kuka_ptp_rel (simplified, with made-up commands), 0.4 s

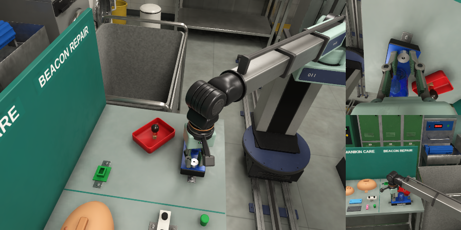R joints 39 96 227 227 0 -96 123, 760 -568 53, 0 0 -100, 32 -95 0, 23. Torso joints 563. Camera 1228 -602 651, -73 -6 -68, -13 99 6

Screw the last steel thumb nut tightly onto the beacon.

PTP_REL {A1 0.00, A2 -0.01, A3 0.0, A4 0.0, A5 0.01, A6 -0.02, A7 11.56}
GRIP(33.6)
